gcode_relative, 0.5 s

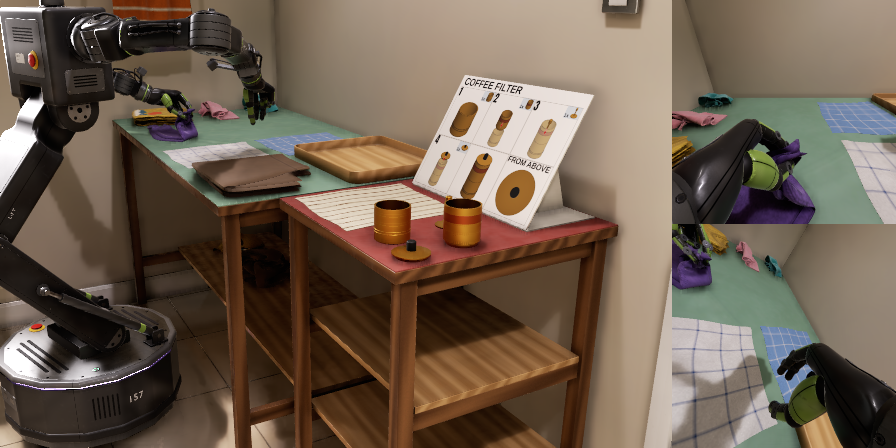R 464 -279 896, 7 5 -100, 87 49 8, 39, tips 15 20 125, 24 74 126, 6 74 125, -10 41 66, -21 39 59. L 475 98 855, 24 -60 -76, -97 -7 -25, 1, tips 19 -44 121, 24 -61 126, 6 -60 124, -10 -43 56, -22 -42 51. Base. Camera -856 -1862 1243, 69 66 -31, 69 -72 -1

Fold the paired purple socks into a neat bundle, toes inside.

T1 G91 G1 X0.0 Y0.0 Z0.0 A0.0 B0.0 C0.0 S39.6
T2 G91 G1 X-14.5 Y38.3 Z-28.3 A-7.9 B-6.9 C-3.7 S0.0
T2 M100 (index) -0.2 1.0 -0.7
